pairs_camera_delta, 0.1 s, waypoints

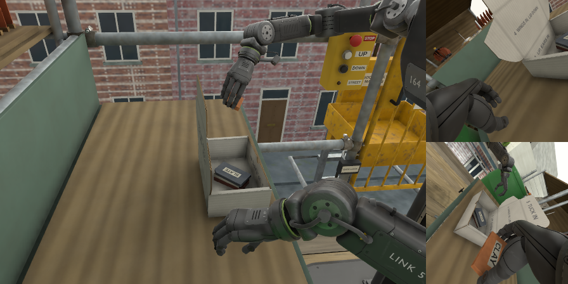R 63 -124 882, -34 79 51, -23 46 -86, 75, tips 13 -7 104, 18 80 105, 4 80 105, -10 80 102, -23 76 92. L 42 187 552, -21 78 59, 93 34 -11, 26, tips 13 -20 104, 18 -59 105, 3 -59 105, -10 -59 102, -23 -61 91. Base. Camera 559, 1 -83 -56

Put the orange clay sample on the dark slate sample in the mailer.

R: position x=-6 y=+69 z=-73 rotation rx=-2.0 ry=+9.3 rz=-4.7 grip=-14 thumb thumb_x=+1 thumb_y=+15 thumb_z=+2 index index_x=+0 index_y=-8 index_z=+1 middle middle_x=+0 middle_y=-3 middle_z=+0 ring ring_x=-1 ring_y=-3 ring_z=+0 little little_x=+0 little_y=+0 little_z=+0 | L: position x=-1 y=+0 z=+0 rotation rx=-0.1 ry=+0.7 rz=+0.5 grip=+1 thumb thumb_x=+0 thumb_y=+0 thumb_z=+0 index index_x=+0 index_y=+0 index_z=+0 middle middle_x=+0 middle_y=+1 middle_z=+0 ring ring_x=+0 ring_y=+1 ring_z=+0 little little_x=+0 little_y=+1 little_z=+0 | base forward=+0 left=+0 turn_left=+0.0
